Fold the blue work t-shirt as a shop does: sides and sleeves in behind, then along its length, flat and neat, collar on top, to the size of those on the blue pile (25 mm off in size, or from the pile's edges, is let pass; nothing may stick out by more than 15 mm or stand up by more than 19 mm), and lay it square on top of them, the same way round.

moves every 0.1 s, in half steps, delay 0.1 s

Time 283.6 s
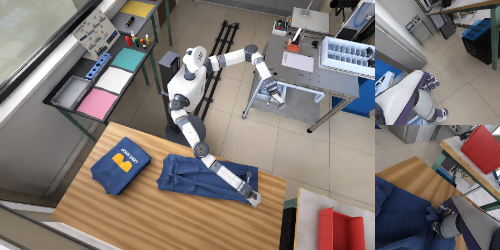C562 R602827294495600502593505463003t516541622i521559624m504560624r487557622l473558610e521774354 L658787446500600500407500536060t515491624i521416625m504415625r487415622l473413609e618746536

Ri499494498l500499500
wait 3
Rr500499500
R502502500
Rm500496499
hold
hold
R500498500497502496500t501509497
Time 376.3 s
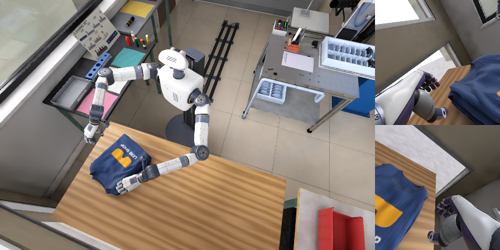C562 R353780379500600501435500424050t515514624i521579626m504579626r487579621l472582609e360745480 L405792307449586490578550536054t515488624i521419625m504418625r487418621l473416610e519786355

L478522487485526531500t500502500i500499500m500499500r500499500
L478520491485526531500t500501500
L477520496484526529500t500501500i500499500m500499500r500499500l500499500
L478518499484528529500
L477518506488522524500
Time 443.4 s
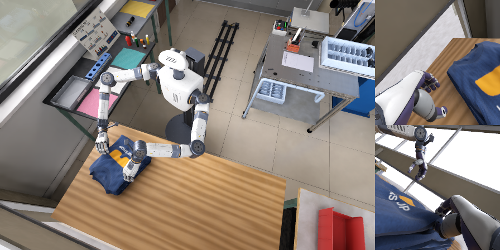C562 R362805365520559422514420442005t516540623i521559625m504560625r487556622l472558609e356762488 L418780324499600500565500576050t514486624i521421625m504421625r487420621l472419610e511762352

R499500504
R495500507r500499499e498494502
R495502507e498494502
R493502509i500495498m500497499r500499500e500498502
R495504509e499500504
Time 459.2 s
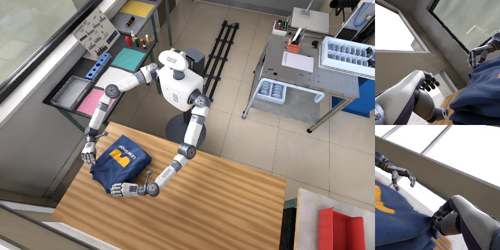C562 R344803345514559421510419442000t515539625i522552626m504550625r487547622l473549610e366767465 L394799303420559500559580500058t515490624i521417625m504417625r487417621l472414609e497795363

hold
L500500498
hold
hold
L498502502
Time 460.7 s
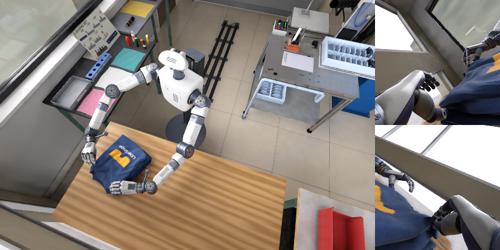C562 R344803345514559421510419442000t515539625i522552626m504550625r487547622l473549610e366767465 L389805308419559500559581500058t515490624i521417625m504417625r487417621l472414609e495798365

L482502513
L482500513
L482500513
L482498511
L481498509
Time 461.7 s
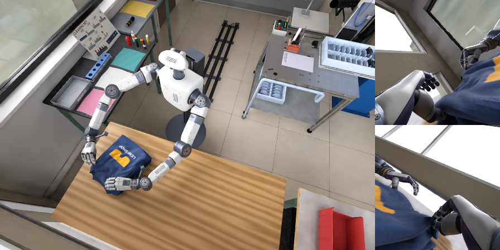C562 R344803345514559421510419442000t515539625i522552626m504550625r487547622l473549610e366767465 L381804313419559500559581500058t515490624i521417625m504417625r487417621l472414609e491798367

hold
hold
hold
L504500499t500499500i500501500r500504500l500505500
L506498499t500494500i500504500m500501500r500506500l500507500
L508498497t500496500m500504500r500503500l500502500
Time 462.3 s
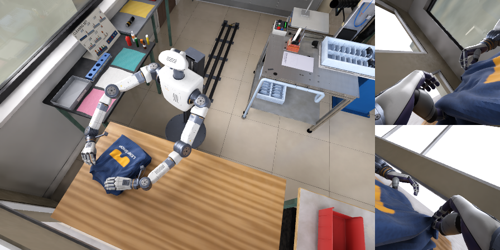C562 R344803345514559421510419442000t515539625i522552626m504550625r487547622l473549610e366767465 L381804313419559500559581500058t515490624i521417625m504417625r487417621l473415610e491798367

L506496499t500496500i500502500m500501500r500503500l500503500
L506498499t500497500i500503500m500504500l500501500
L506498499i500502500m500501500r500504500l500504500
L506498499t500493499i500504500m500502500
L506498499t500496500i500505500m500505500r500504500l500503500
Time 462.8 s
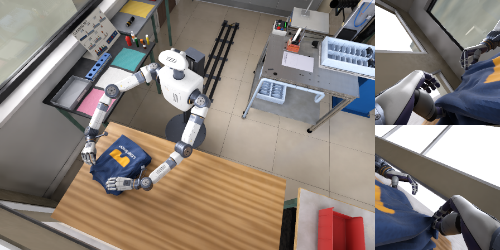C562 R344803345514559421510419442000t515539625i522552626m504550625r487547622l473549610e366767465 L382804313419559500559581500048t515484624i521422625m504421625r487423621l472421610e493799367

L506500499t500496500l500503500
L506500499t500497500i500504500m500505500r500504500l500503500
L504500499t500497500i500504500m500505500l500503500
L504500499i500501500m500501500r500504500l500504500
L504500499t500493499i500503500m500501500r500503500l500504500
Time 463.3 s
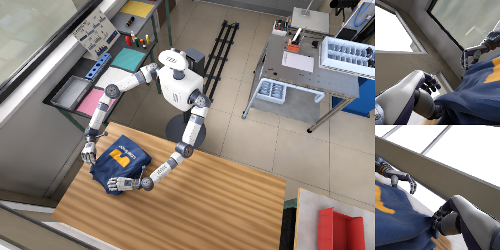C562 R344803345514559421510419442000t515539625i522552626m504550625r487547622l473549610e366767465 L384803313419559500559581500035t515478624i521428625m504427625r487429621l472426610e494799366

L504500499t500496500i500504500m500505500r500504500l500504500
L504500499t500497500m500505500l500503500
L504500499t500498500i500504500m500505500r500504500l500504500
L504500499t500497500i500504500m500505500
L504500501m500505500r500504500l500505500
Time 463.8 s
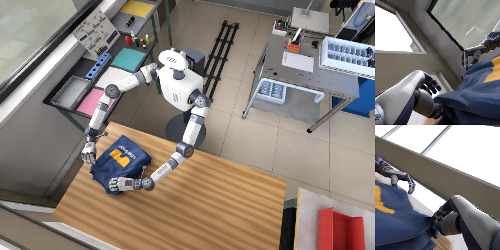C562 R344803345514559421510419442000t515539625i522552626m504550625r487547622l473549610e366767465 L385803312419559500559581500025t515473624i521433625m504433625r487434621l472432610e495800366

Lt500497500i500504500m500505500
L502500500t500497500i500504500m500505500r500504500l500504500
L502500500t500497500i500504500
L504500499t500497500i500504500m500504500r500504500l500504500
Lt500497500i500504500r500503500
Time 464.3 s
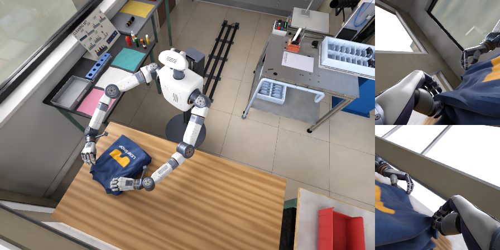C562 R344803345514559421510419442000t515539625i522552626m504550625r487547622l473549610e366767465 L386803313419559500559581500014t515469624i521440625m504440625r487440621l472438610e496800366

L504500499t500496500
hold
Lt500502500i500504500m500505500r500504500l501506500
Li500504500
L500502500i500505500m500506500r500505500l500507499
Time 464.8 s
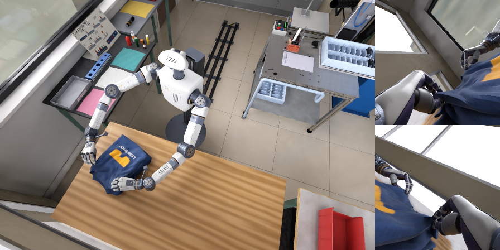C562 R344803345514559421510419442000t515539625i522552626m504550625r487547622l473549610e366767465 L386803313419559500559581500006t515465624i521444625m504444626r487443621l472442610e497801366

Li500505500m500506500r500505500l500506499
Li500505500m500506500r500505500
Li500505498r500505500
Lt500493499m500502499
Lt500487498i499504499m501503498
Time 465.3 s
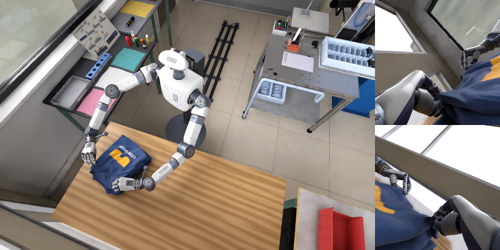C562 R344803345514559421510419442000t515539625i522552626m504550625r487547622l473549610e366767465 L386804313419559500559581500003t515470625i521452625m504452626r487451622l472451609e497801366

Lt501483496i499504498m501504497
Li499506498
hold
hold
hold
hold
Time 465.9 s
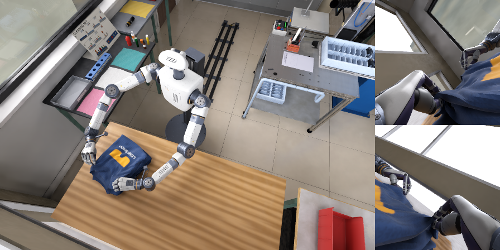C562 R344803345514559421510419442000t515539625i522552626m504550625r487547622l473549610e366767465 L386804313419559500559581500001t515466625i521450626m504451626r487453622l472451609e497801366

R500498500 L502498500
R498496500 L502494500
R498492502 L504492497
R496490503 L503488493
R496488503 L505486493
R496488501 L505484493
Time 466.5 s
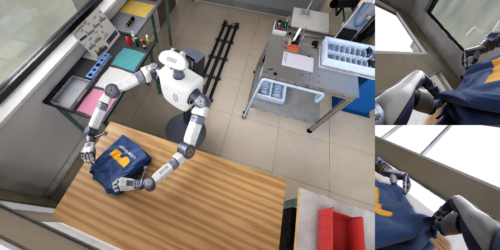C562 R344801345514559421510419442000t515539625i522552626m504550625r487547622l473549610e365766465 L387802312419559500559581500001t515466625i521450626m504451626r487453622l472451609e497800366

R496488501 L505486493
R496488503 L503486493
R496486503 L503486493
R496488503 L503486493
R498488500 L505486493
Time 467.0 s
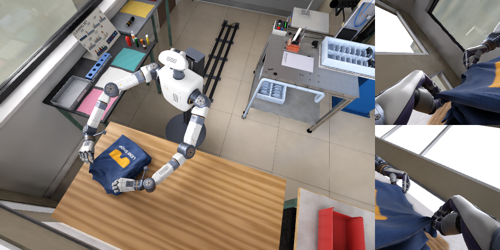C562 R343798346514559421510419442000t515539625i522552626m504550625r487547622l473549610e365764466 L388798310419559500559581500001t515467625i521450626m504451626r487453622l472451609e497798365

R498490500 L505486493
R498492500 L503488495
R498494502 L502492498
hold
hold
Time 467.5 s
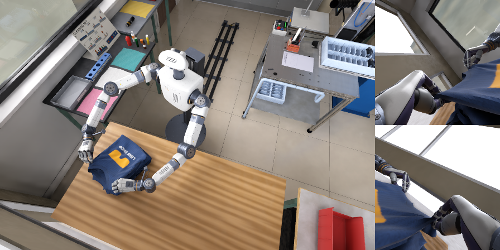C562 R342796346514559421510419442000t515539625i522552626m504550625r487547622l473549610e365763466 L389795309419559500559581500001t515467625i521450626m504451626r487453622l472451609e498796364

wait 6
L498500500
L496502503
L495502505500500498500
L493502507499500496500
L491502507499500496500
L489504510499500496500
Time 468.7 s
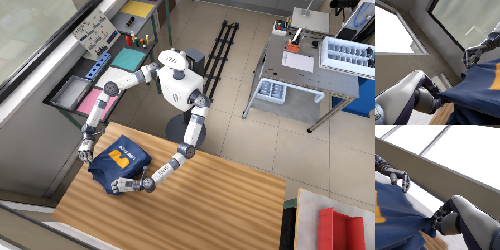C562 R342796346514559421510419442000t515539625i522552626m504550625r487547622l473549610e365763466 L388796310420560500560580500001t515467625i521450626m504451626r487453622l472451609e497796364

L487506510501500494500
L486508512501500494500e499490496
L486508512501500494500e499490496
L487510510499500492500e498494498
L489512508499500492500
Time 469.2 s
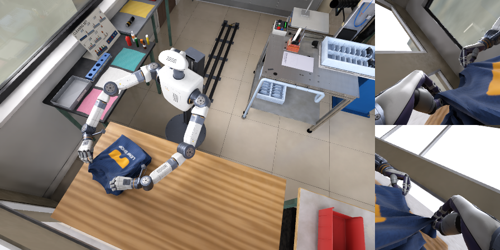C562 R342795346514559421510419442000t515539625i522552626m504550625r487547622l473549610e365763466 L385798313423564500564577500001t515467625i521450626m504451626r487453622l472451609e497795363

L491514507
L493516507502500498500
L493520505
L494520503500500498500
L496522503
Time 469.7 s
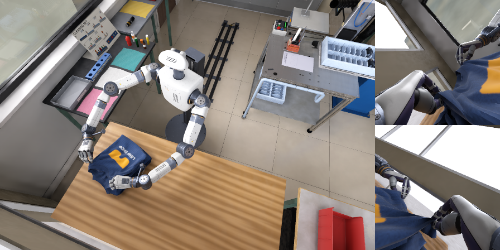C562 R342795346514559421510419442000t515539625i522552626m504550625r487547622l473549610e365763466 L383801314425567500567575500001t515467625i521450626m504451626r487453622l472451609e495796364

L498520502
L500520500
L502518498
L504516497
L504514497
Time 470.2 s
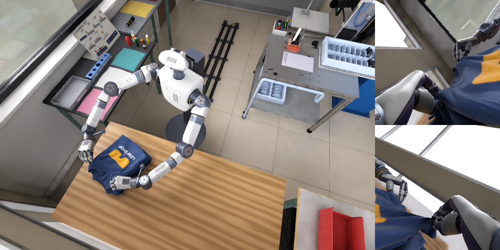C562 R342795346514559421510419442000t515539625i522552626m504550625r487547622l473549610e365763466 L382806315426567500567574500001t515467625i521450626m504451626r487453622l472451609e494797365

L505510495
L507506495
L509502493
L511502492
L511500490
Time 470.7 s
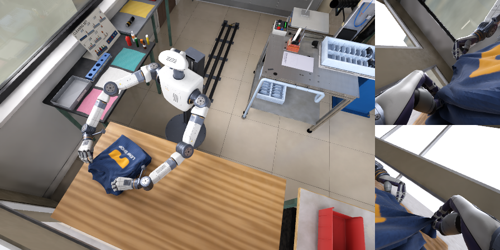C562 R342796346514559421510419442000t515539625i522552626m504550625r487547622l473549610e365763466 L384809313426567500567574500001t516466625i521450626m504451626r487453622l472451609e495798366

L513502490
L511500490
L511500490
L507498493
L505496493
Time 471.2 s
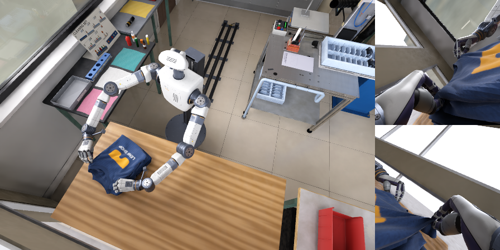C562 R342796346514559421510419442000t515539625i522552626m504550625r487547622l473549610e365763466 L386809311426567500567574500001t515467625i521450626m504451626r487453622l472451609e496798365

L503490495
L502482498
L502478498
L502476498
L504476497501500504500
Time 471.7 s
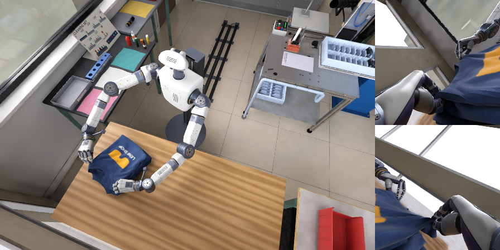C562 R342796346514559421510419442000t515539625i522552626m504550625r487547622l473549610e365763466 L387806310426567500567574500001t515467625i521450626m504451626r487453622l472451609e496796364

L504476497501500506500
L503478495499500508500
L503480495499500508500
L504482497499500508500
L504484497501500506500
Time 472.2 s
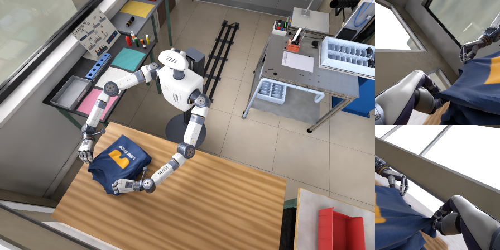C562 R342796346514559421510419442000t515539625i522552626m504550625r487547622l473549610e365763466 L388800309423563500563577500001t515467625i521450626m504451626r487453622l472451609e497796364

L502486498501500506500
L502488498
L502490498501500504500
L502492498
L502494500500500502500
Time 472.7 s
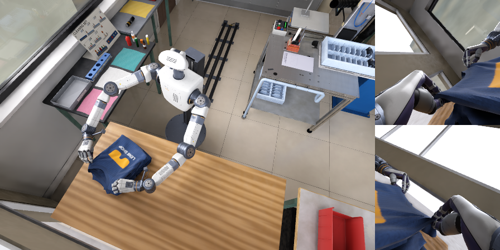C562 R342796346514559421510419442000t515539625i522552626m504550625r487547622l473549610e365763466 L389796309420560500560580500001t515467625i521450626m504451626r487453622l472451609e497796364

L500496500
hold
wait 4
R498500498
R498500498500502500500 L498502498
R495502495 L497504496
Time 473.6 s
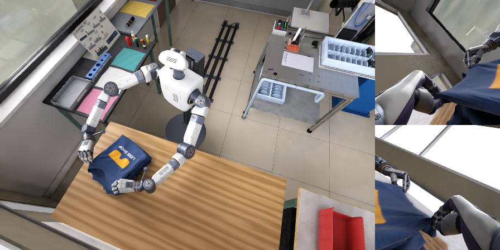C562 R342795346514559421510419442000t515539625i522552626m504550625r487547622l473549610e365763466 L389795308419559500559581500001t515467625i521450626m504451626r487453622l472451609e497796364

R493504493500504500500 L495504497498498500500
R493506491500506500500 L495506495
R491506493500506500500 L495508495500498500500
R491508493500506500500 L495508495500496500500
R491510493500506500500 L495510495500496500500
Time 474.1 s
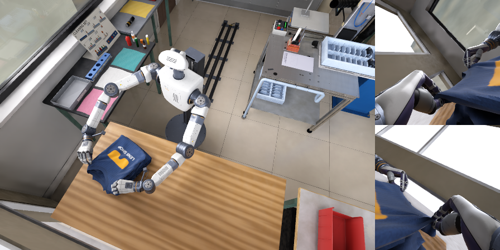C562 R340796344511559420508419441000t515539625i522552626m504550625r487547622l473549610e365764465 L388797307419559499559581500001t515467625i521450626m504451626r487453622l472451609e495795364

R493510493 L495512497
R491510495500504502500 L497512496500498500500
R493512495 L497514496
R493514497 L498518498
R495518497 L496516499
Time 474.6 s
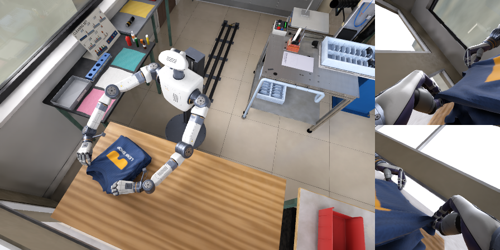C562 R338799343508559420506420441000t515539625i522552626m504550625r487547622l473549610e367767463 L387800306419559497559581502001t515466625i521450626m504451626r487453622l472451609e494796365

R496518499 L498518498
R498516500 L498516498
R498516500 L500518500
R500516500 L500516502
R500516500 L500516502
